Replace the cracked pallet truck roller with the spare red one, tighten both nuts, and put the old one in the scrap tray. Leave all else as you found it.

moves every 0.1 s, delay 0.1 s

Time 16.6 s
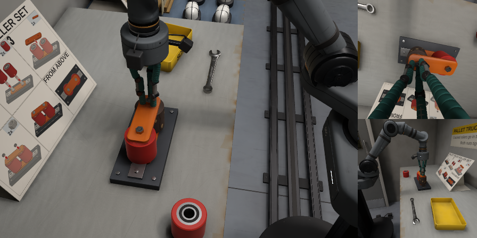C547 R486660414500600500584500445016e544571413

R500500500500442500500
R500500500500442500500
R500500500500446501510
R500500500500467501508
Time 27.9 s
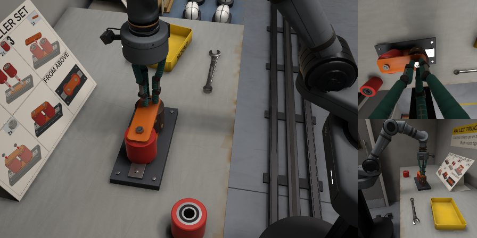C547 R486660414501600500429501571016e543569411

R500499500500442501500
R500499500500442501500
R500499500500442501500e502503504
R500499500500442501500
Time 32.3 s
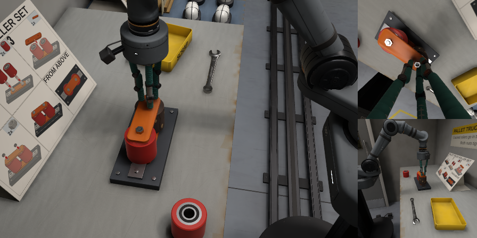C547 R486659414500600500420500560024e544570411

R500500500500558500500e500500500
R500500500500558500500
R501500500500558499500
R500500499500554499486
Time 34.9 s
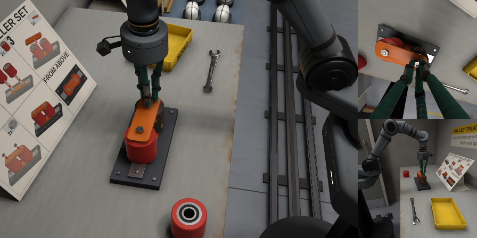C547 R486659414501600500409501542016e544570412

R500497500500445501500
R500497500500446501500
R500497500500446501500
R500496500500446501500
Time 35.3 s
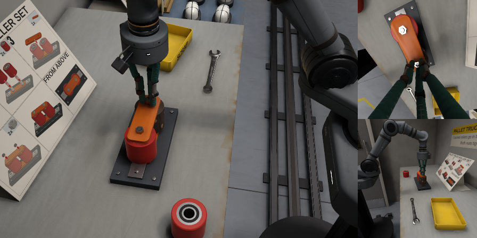C547 R486659414500600500408500460016e544570412

R500496500500445500500
R500496500500445500500
R500496500500446501500
R500496500500446501500
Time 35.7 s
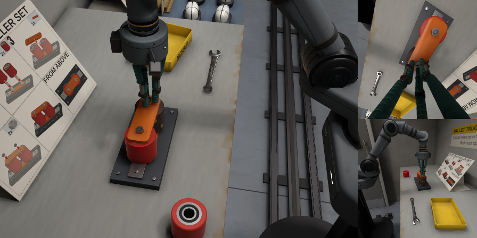C547 R486659414500600500469500405016e544571413

R500496500500446501500
R500495500500446501500
R500495500500445501500
R500495500500445501500
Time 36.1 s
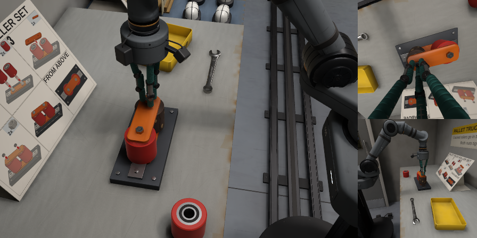C547 R486659414500600500558500419016e544571413

R500495500501446501500
R500495500501450501500
R501499500500469499500
R500501500500489499500
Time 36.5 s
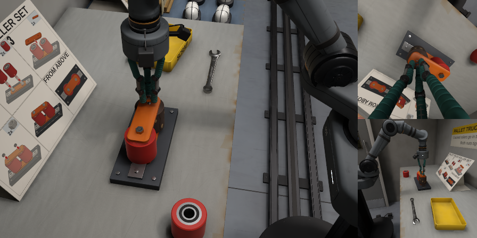C547 R486658414500600500596500474016e545571413

hold
hold
hold
hold
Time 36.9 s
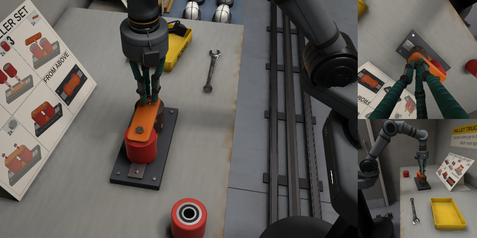C547 R486658413500600500597500475016e545571413

R500501501
R500502501
hold
hold
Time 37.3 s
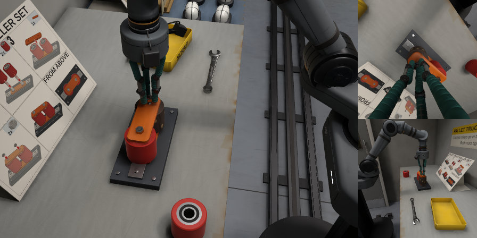C547 R486658414500600500597500475016e544571413

hold
R501490501500503500500e503500502
R501482505500509500500
R504484519499524500500
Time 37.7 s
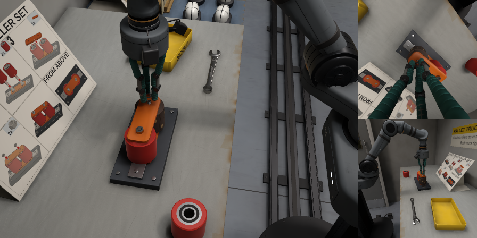C547 R487653416499600500593501464016e546571414

R506492534499539500500
R508504541500546499500
R508515541500548499500
R506525536500548500500
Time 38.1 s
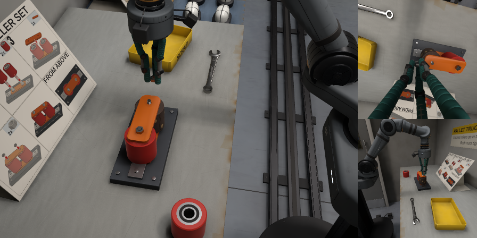C547 R490657433500600500548499412016e547571421

R505532531501548500500
R504538524501548500500
R503541518500548501500e496514515
R502541511500546501500
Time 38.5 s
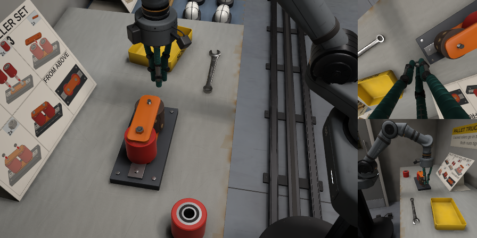C547 R491672442501600500485500401016e545576428

R502538506500542501500
R501531502501531500500
R500522500501520500500
R499515500500510501500
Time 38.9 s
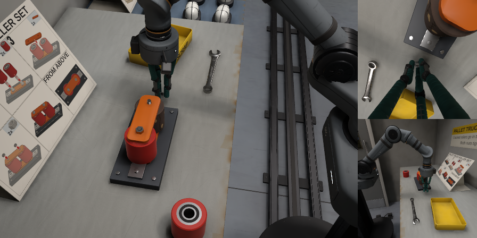C547 R492686444501600500440501420016e541581431

R500511500500503501514
hold
hold
hold
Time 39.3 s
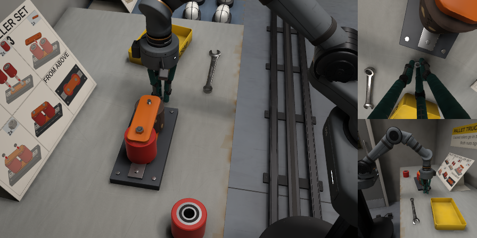C547 R492688444500600500437500422025e540582431

hold
hold
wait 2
R501491499500503500500
R500477498500508500503
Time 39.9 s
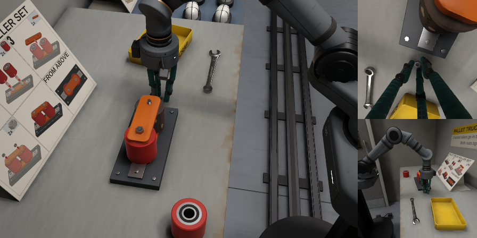C547 R492688444500600500437500422029e541581431

R499461495500518500500
R498452489499527499500
R497451480499531499500
R495454472500533499500
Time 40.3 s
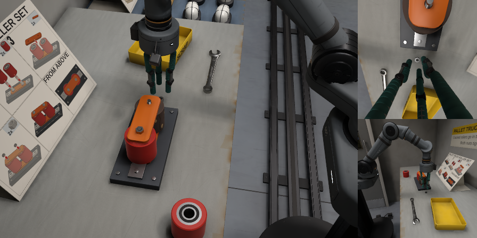C547 R491667439499600500413499451033e546573426

R494460463500533499500
R492467457500533499500
R491476452500533499500
R490483448500532499500e494497474
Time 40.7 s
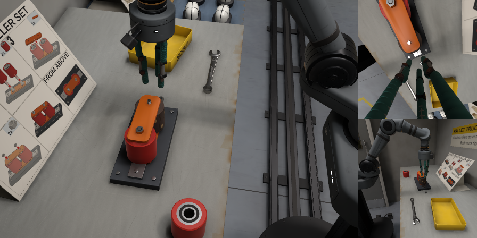C547 R488653424500600500400500494033e546568414

R491490446500532499500e492500474
R491496447499532500500
R491504450499531500500
R492510457500527499500
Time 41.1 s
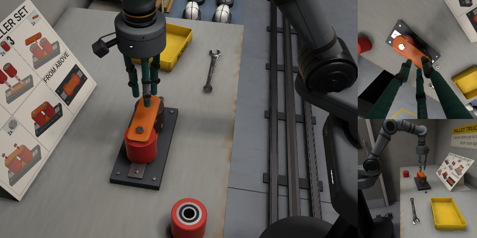C547 R484650398500600500412500547033e543568403

R495513472500519500500
R497512487499512500500
R500507496499506500500
hold
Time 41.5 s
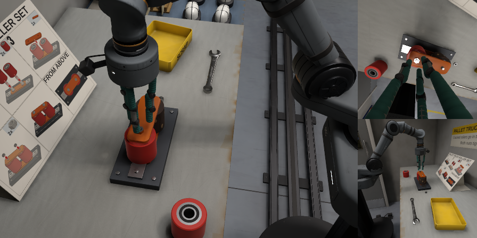C547 R482655390501600500424500565033e540569398

hold
hold
R499507500
R499513500500501500500
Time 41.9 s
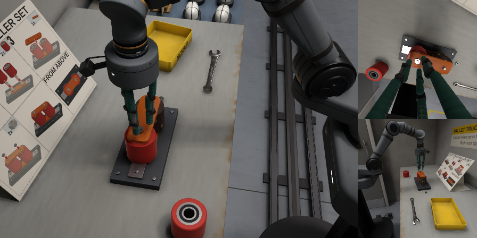C547 R482655390500600500424500565033e540570398

R500514500
R500510500
R500505500
hold
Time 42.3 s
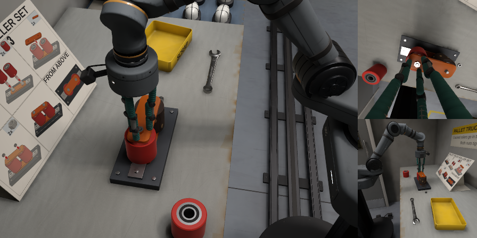C547 R482660390500600500424500565033e539571398

hold
R500502500500500500490
R500502500500500500490
R500502500500500500490
R500502499499500500480
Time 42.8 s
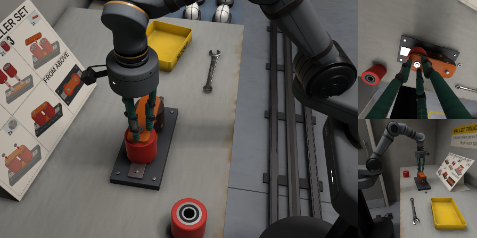C547 R482661390500600501424500565026e539571398

hold
R500501500
hold
hold
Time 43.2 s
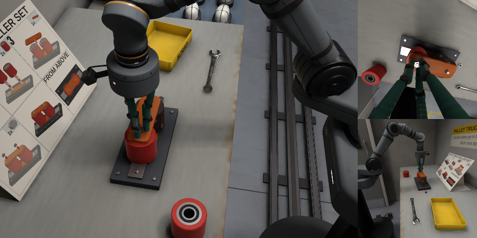C547 R482661390500600500424500565016e539570398

hold
hold
R499501500500476500500
R499501500500452500500
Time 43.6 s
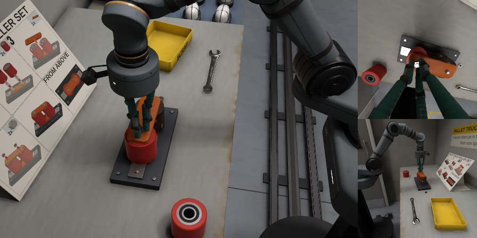C547 R482661390500600500411500545016e539571398

R499501500500444501500
R499501500500444501500
R499501500500444501500
R499501500500444500500
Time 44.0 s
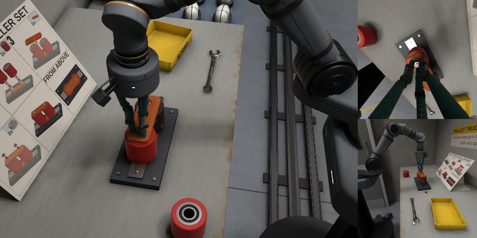C547 R482661390500600500404500472016e539571399

R499501500500444500500
R499501500500444500500
R499501500500444500500
R499501500500444501500
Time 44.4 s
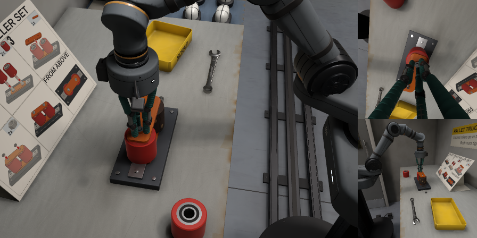C547 R482661390500600500458500409016e539571399

R499501500500444501500e501503503
R499501500500444500500
R499500500500445500500
R499500500500444500500
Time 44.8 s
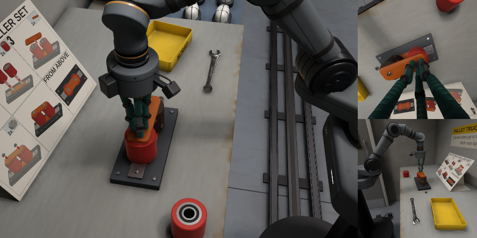C547 R482661390500600500550500413016e539572400

R499500500500444500500
R499500500500445500500
R499500500500445501500
R499500500500445501500
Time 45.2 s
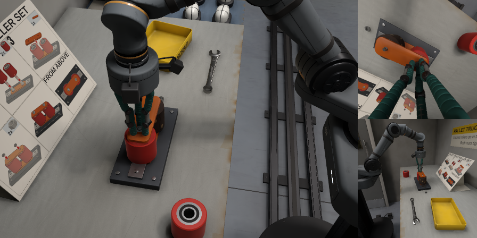C547 R482661390500600500595500470016e539572400

R499500500500445501500
R499500500500444500500
R499500500500444501500
R499500500500449501510
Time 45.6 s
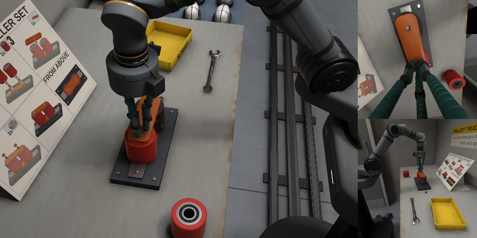C547 R482660390500600500580500560016e539572400

R499501500500469501508
R499501500500489500500
hold
hold
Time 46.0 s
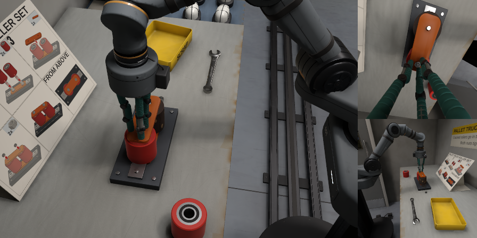C547 R482661390500600500567500574024e539573400

hold
R500500501500525500500
R500500500500550500500e501502502
R500500499500558500500
R501500500500558500500
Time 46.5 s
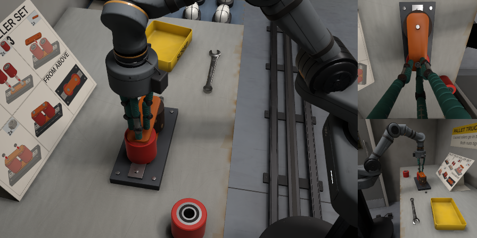C547 R482661390500600500594500534024e539573400

R500500500500558500500
R500500500500558500500
R500501500500558499500
R500500500499558499500
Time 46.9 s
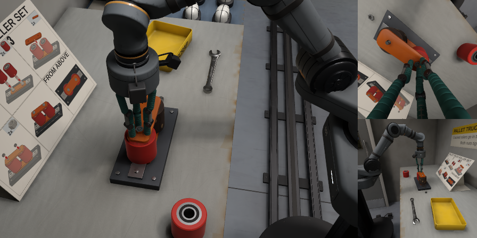C547 R482661390500600500579500439024e539572400

R500500500500558500500
R500500500500558500500
R500500499500558500500e500502501
R500500500500558500500
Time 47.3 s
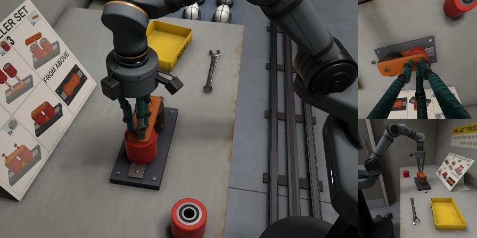C547 R482661390500600500513500401024e539572400

R500500501500558500500
R500500500499558500500
R500500499500558500500
R500500500500558500500
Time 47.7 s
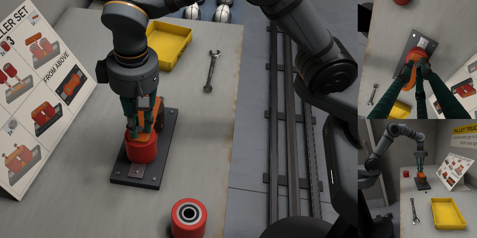C547 R482661390500600500431500428024e539571399

R500500501500558500500
R500500500500558500500
R500500500500558500500
R500500500500558500500
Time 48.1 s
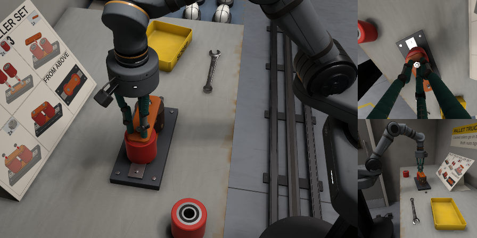C547 R482661390500600500400500508024e539570399

R500500499500558500500e500501500
R500500499499558500500
R500500500499558500500
R500500500500554499486
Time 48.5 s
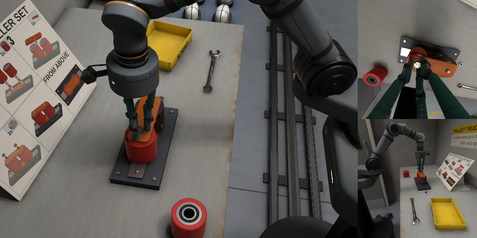C547 R482660390500600500454500589024e539570398

R500501500500533499500
R500501500500511500500
hold
R499500500
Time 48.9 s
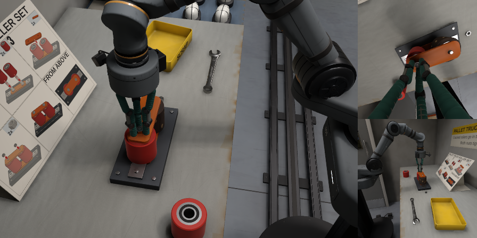C547 R482661390500600500482500598016e539570398

R499500500500499500493
R499500500500500500504
hold
hold
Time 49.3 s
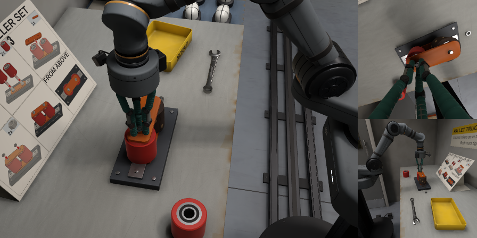C547 R482661390500600500482500598016e539570398

hold
hold
R499500500500475500500
R499500500500450501500
R499500500500442501500
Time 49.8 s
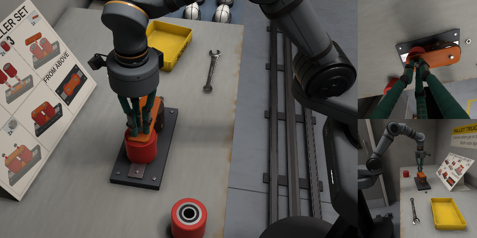C547 R482661390500600500438500578016e539570398

R499500500500442501500
R499500500500442501500
R499500500500442501500
R499500500500442501500
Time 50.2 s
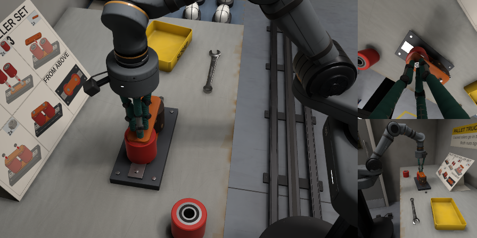C547 R482661390500600500401500512016e539571398

R499500500500442501500
R499500500500442501500
R499500500500442500500
R499500500500442500500e500504503
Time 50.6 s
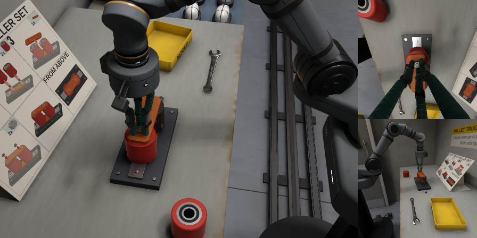C547 R482661390500600500437500423016e539571399

R499500500500442501500
R499500500500442501500
R499500500500442500500
R499500500500442500500
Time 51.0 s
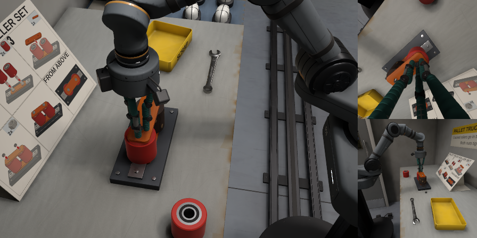C547 R482661390500600500509500400016e539572400

R499500500500442500500
R499500500500442501500
R499500500500442501500
R499500500500442500500
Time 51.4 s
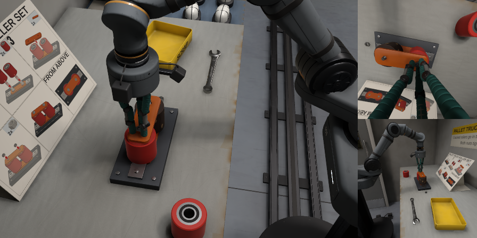C547 R482660390500600500583500445016e539572400

R499500500500442500500
R499500500500442501500
R499500500500442501500
R499500500500442501500
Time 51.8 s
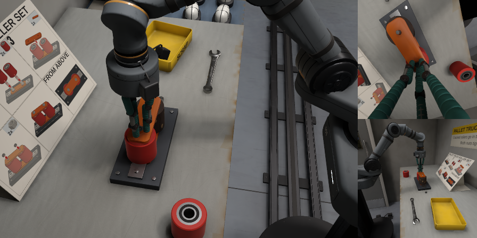C547 R482660390500600500595500531016e539572400

R499500500500446501510
R499500500500466501508
hold
hold
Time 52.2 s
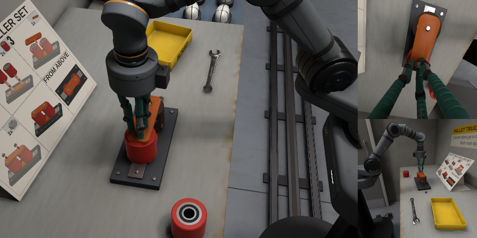C547 R482660390500600500567500574024e539572400

hold
hold
R500500500500525500500e501503502
R500500500500549500500
R501500500500557499500
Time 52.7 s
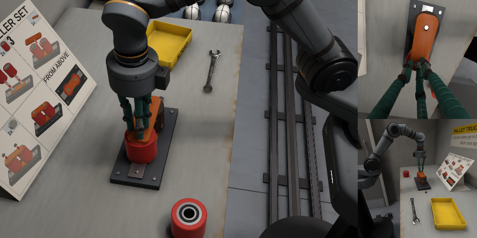C547 R482660390500600500589500545024e539573400

R500500500500558499500
R500500500500559500500
R500500500500558500500
R500500500500558500500
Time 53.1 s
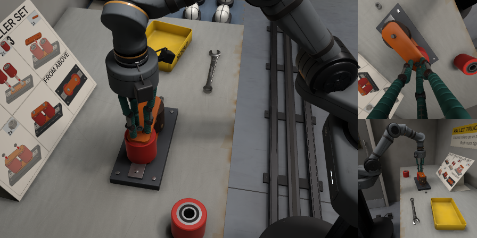C547 R482660390500600500591500458024e539572400

R500500500500558500500
R500500500499558500500
R500500500499558500500e500501502
R500500500500558500500
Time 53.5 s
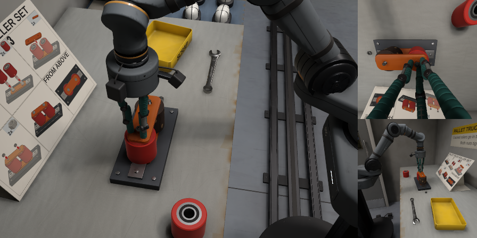C547 R482660390500600500524500403024e539572400

R500500500500558500500
R500500500500558500500
R500500500500557500500
R500500500500558500500
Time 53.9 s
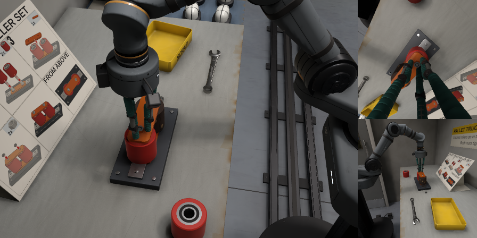C547 R482660390500600500449500414024e539571399

R500500500500558500500
R500500500500558500500e500501501
R500500500499558500500
R500500500499558500500
